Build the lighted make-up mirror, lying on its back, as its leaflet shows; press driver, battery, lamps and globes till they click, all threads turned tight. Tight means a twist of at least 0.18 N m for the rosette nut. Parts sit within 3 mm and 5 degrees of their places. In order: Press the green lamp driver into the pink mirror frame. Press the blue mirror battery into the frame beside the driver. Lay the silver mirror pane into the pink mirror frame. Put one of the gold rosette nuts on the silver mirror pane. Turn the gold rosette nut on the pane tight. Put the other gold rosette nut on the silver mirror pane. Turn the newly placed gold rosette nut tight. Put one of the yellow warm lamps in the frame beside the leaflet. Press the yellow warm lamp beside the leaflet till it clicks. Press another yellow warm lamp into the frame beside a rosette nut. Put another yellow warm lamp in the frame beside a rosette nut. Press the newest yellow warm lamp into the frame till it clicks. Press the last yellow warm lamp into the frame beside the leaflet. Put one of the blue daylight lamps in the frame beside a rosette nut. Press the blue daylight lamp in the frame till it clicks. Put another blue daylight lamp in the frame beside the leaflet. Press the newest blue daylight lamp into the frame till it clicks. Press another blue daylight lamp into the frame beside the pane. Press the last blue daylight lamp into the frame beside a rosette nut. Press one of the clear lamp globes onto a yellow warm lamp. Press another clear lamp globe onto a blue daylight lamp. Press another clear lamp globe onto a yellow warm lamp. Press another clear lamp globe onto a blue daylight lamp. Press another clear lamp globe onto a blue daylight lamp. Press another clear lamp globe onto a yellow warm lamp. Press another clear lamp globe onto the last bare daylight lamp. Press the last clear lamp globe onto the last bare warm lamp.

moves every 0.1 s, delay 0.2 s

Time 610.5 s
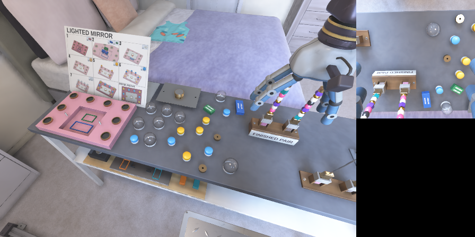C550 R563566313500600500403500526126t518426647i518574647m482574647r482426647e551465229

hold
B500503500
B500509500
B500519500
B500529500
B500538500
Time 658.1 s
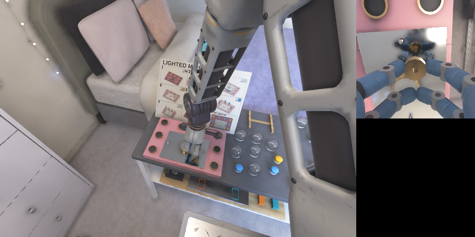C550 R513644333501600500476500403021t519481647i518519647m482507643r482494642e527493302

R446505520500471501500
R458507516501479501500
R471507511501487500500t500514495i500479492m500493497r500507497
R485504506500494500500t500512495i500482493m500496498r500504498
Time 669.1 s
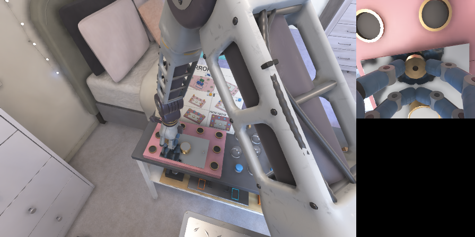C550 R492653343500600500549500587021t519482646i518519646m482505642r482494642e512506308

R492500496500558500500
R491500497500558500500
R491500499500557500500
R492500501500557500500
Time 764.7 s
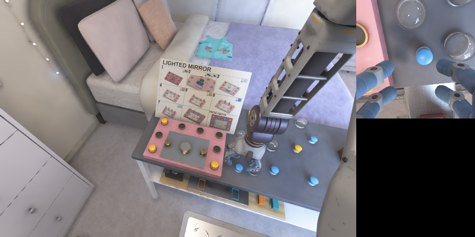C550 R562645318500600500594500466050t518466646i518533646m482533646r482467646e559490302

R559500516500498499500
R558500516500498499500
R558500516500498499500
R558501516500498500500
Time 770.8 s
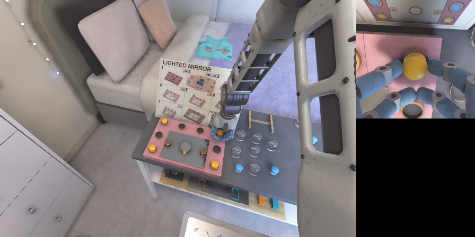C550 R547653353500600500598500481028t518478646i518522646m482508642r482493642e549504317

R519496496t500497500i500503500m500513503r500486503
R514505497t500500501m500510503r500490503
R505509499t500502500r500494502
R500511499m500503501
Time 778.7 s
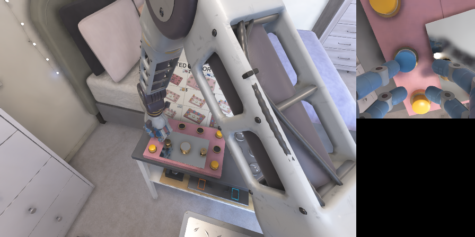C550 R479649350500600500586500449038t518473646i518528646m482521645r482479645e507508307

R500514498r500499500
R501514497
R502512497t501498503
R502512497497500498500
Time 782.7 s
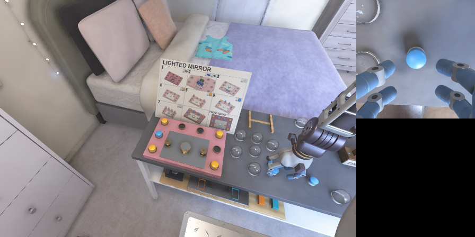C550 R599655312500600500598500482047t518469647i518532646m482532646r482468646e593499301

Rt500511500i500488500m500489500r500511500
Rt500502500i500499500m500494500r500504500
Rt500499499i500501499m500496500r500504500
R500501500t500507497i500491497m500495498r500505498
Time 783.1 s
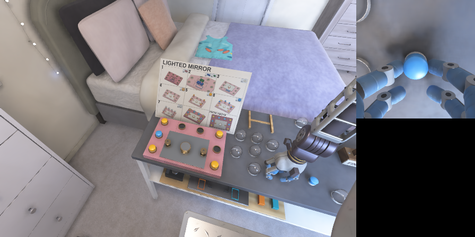C550 R599661312500600500598500481026t518479647i518521647m482522646r482479646e595505305

R500499500t500518494i500475491m500481492r500520492
R499489501t500527488i500463482m500470483r500531483
R495477503499499500500t500529486i500460478m500471483r500529482
R485467510499496500500i500460478m500477486r500523486
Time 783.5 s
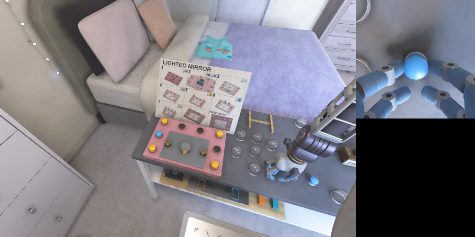C550 R599661312500600500598500482025t518480646i518521647m482514645r482486645e595505305

R473464517500492500500
R461471524500486500500m500478487
R453482530500481501500
R449491533500477501500
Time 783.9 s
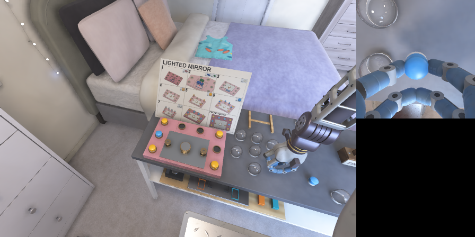C550 R593648316500600500599500488022t518482646i518520647m482505641r482495641e585494299

R448496532500475500500
R448500533500472500500
R448500533500471501500
R448500533500470501500
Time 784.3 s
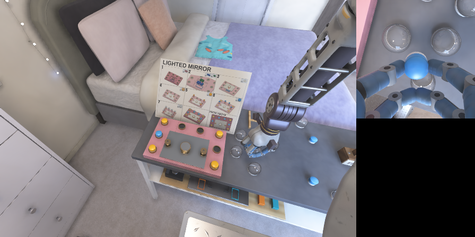C550 R574643328500600500599500515022t518482646i518520647m482505641r482495641e566491302

R448500532500470501500
R448501532500470501500
R448500533500471500500
R449501533501473500500
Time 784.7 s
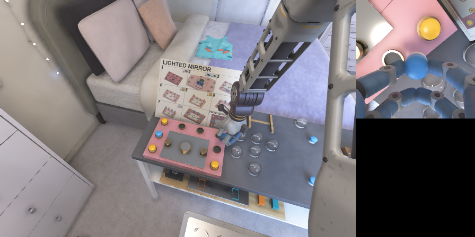C550 R552643342500600500583500556022t518482646i518520647m482505641r482495641e550494307

R449502532501475501500
R450504532500477501500
R453506530500481501500
R463507523500487501500
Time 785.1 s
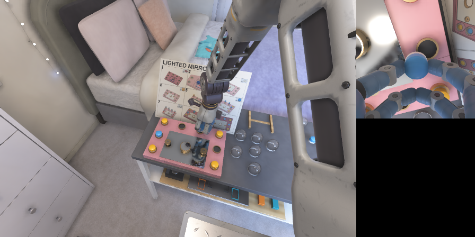C550 R526644357500600500548500588022t518482646i518520647m482505641r482495641e536500311

R474507516501492500500
R487504509501496500500
hold
hold
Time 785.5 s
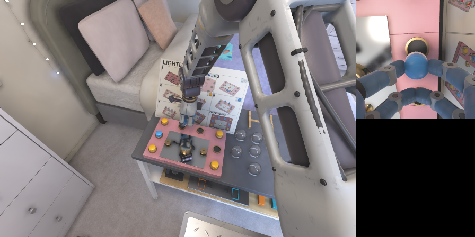C550 R510647367500600500528500596022t518482646i518520647m482505641r482495641e527508315

R500500499
R500501500
R499509500
R499516500
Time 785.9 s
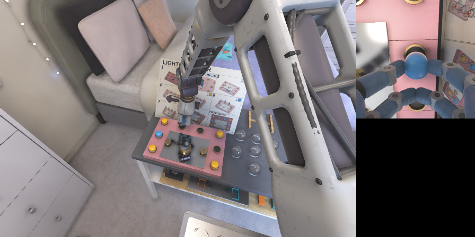C550 R509647368500600500527500596022t518482646i518520647m482505641r482495641e526508316

R499517500
R500512500
R500506500
hold
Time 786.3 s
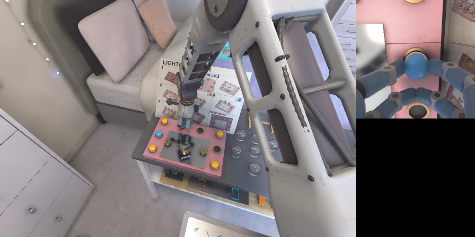C550 R508652368500600500527500596022t518482646i518520647m482505641r482495641e525512318

R500500500
hold
Rt500521491i500468486m500483491r500517491
R500501500t500507497i500488496m500494497r500506497
Rt500499500i500500501m500500501r500501500
R500501500i500501500m500501500r500499500
hold
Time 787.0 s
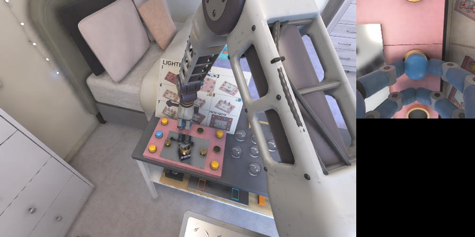C550 R508654368500600500527500596023t518482647i518521647m482506642r482495642e525513319

Rt500500499i500500499m500500499r500500499
R500499500t500498500i500502500m500502500r500498500
R500490501t500493500i500506500m500510502r500490502
R501482504i500507499m500514503r500486503
R504486512t500497500i500503500m500513504r500486504
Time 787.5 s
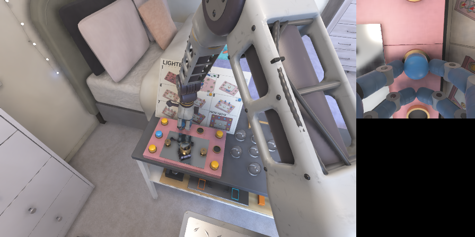C550 R508653368500600500527500596029t518479646i518524647m482509642r482492642e525513319

R506496519i500499500m500509503r500490503
R504505514m500505501
R501510505i500498500m500503500r500497500
R501512499m500502500r500498500
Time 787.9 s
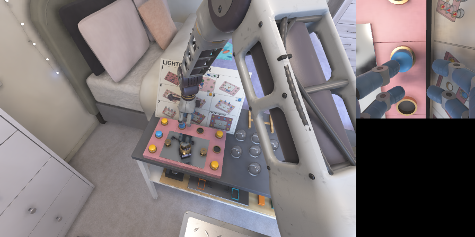C550 R510649373500600500527500596037t518474647i518527647m482523646r482477646e527512318

R501515498i500499500
R501515498
Rt500499502
Rt500498503
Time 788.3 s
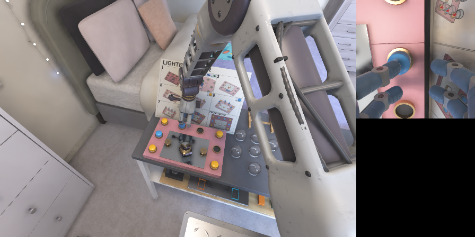C550 R510651374499600499527501596034t518476645i518526647m482525646r482475646e527514320

hold
R501511500t501494504i500503500m500504500r500496500
R501503501t501489504i500507500m500507500r500493500
R502494501t501487504i500507500m500507500r500493500
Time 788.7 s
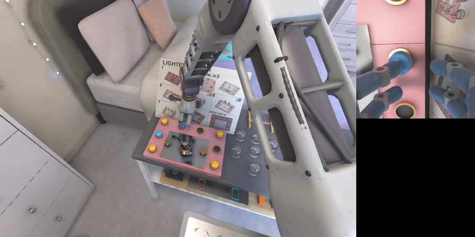C550 R510651374498600499527502596034t518476645i518526647m482525646r482475646e528514320

R506489497t501486502
R514487492t500495500
R530490484t499502498
R544493477t499505498
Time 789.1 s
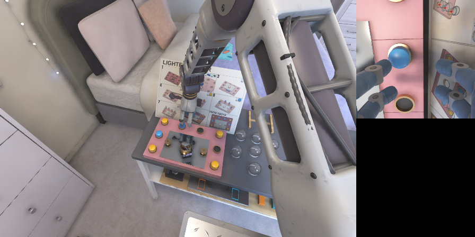C550 R511648373499600500527501596053t519464649i518532647m482532646r482468646e528511318

R552496472
R555498470
R556499469
R557500469
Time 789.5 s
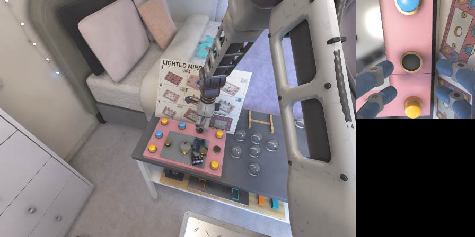C550 R531645363500600500527500596050t518467646i518533647m482532646r482467646e538503315

R556500469
R556501469
R556500469
R557500469
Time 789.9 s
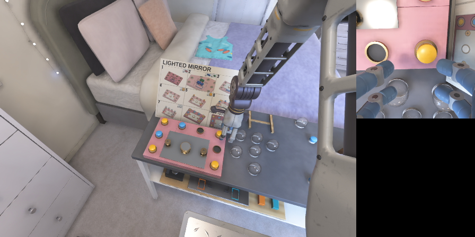C550 R553645351500600500527500596050t518467646i518533647m482532646r482467646e553497310

R556500469
R556500469
R556500469
R556500469
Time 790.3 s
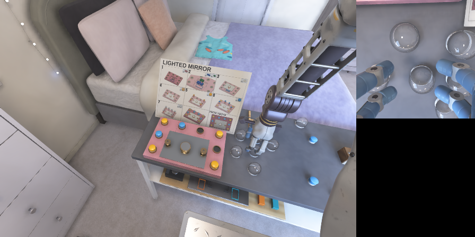C550 R580645336500600500527500596050t518467646i518533647m482532646r482467646e570494305

R556500469
R557500468
R557501468
R556502469
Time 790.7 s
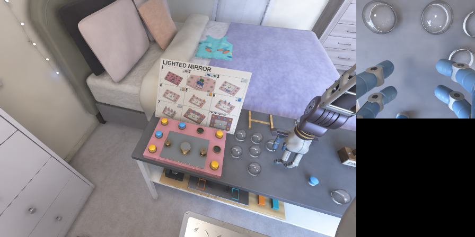C550 R604645323499600500527500596050t518467646i518533647m482532646r482467646e587493297

R554504470
R552506471
R542508477
R529507484
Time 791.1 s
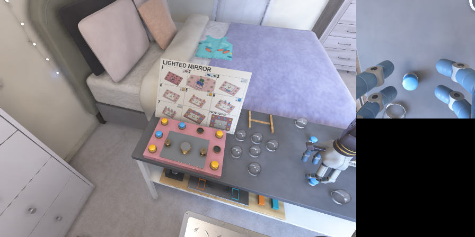C550 R628646310499600500527500596050t518467646i518533647m482532646r482467646e604495287

R514505492
R504501497
hold
hold
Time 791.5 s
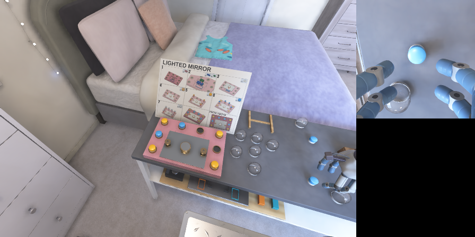C550 R639649305500600500527500596050t518467646i518533647m482532646r482467646e613498282

R500516501t500501500i500498500m500499500r500502500
R500531502t500505500i500495500m500495500r500505500
R500532502t500508500i500491500m500492500r500508500
R500522500t500510500i500489500m500489500r500510500
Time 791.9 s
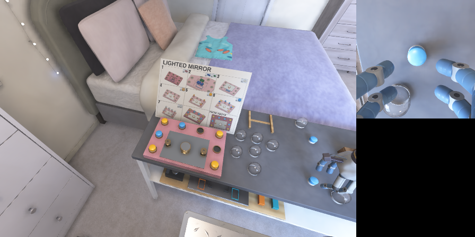C550 R639653305500600500527500596049t518467646i518532647m482532646r482468646e614500283

R500512500t500511500i500488500m500489500r500511500
Rt500511500i500489500m500489500r500512500
R500500500t500503499i500494498m500495499r500505499
Rt500512495i500481492m500484493r500516493
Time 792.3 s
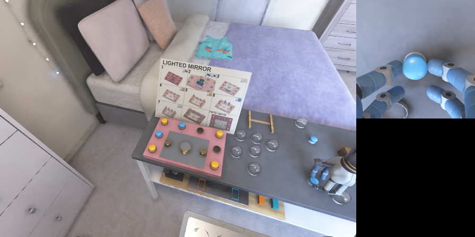C550 R639661305500600500527500596028t518478646i518522647m482522646r482478647e619508287

Rt500521489i500467482m500473485r500527485
R500498500t500526487i500464480m500471483r500529483
R499488501t500528487i500462480m500478488r500522488
R496475503
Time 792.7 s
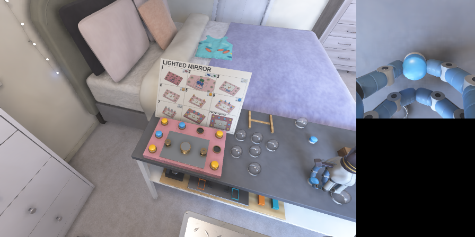C550 R639661305500600500527500596023t518480646i518519646m482506641r482494641e619508287

R485463508i500462479
R473458514
R460465522
R451477527
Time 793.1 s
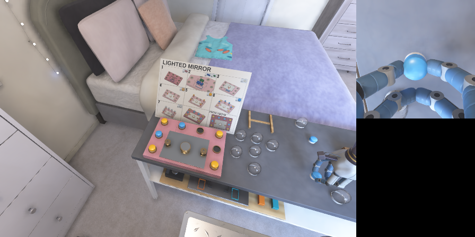C550 R635649308500600500527500596022t518481646i518519646m482505641r482495641e613500285

R446489530
R444496530
R444499531
R443500530
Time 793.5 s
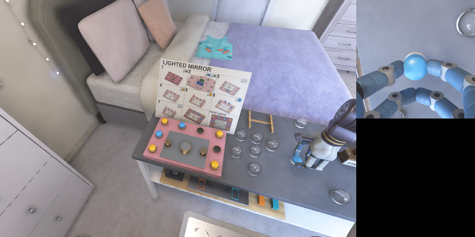C550 R614640319501600500527500596022t518481646i518519646m482505641r482495641e595491289

R444501530
R444500530
R444500530
R443500530
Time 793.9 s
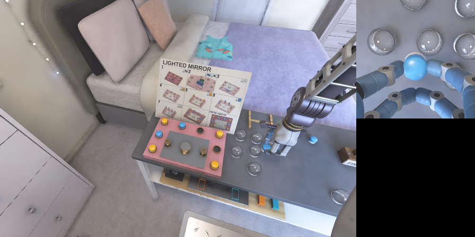C550 R592640330501600500527500596022t518481646i518519646m482505641r482495641e579490298

R443500531
R444500530
R444502530
R444504530
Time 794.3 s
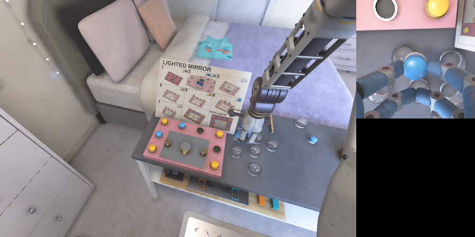C550 R567640342501600500527500596022t518481646i518519646m482505641r482495641e562492304

R445508529
R449511527
R460513521
R473512515
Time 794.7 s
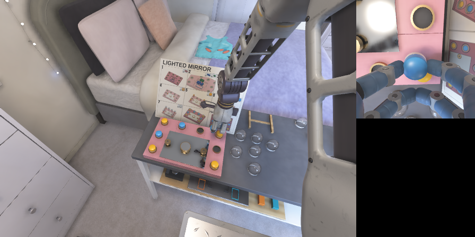C550 R540643356501600500527500596022t518481646i518519646m482505641r482495641e547497310

R487507507
hold
R500500500
hold
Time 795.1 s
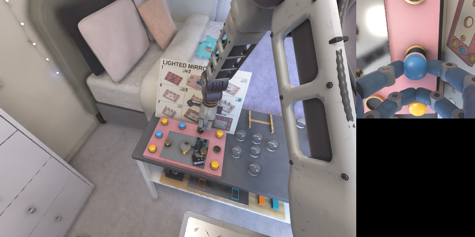C550 R530647362500600500527500596022t518481646i518519646m482505641r482495641e539503315

R501502500
R501509501
R500517501
R500517501
R500512501
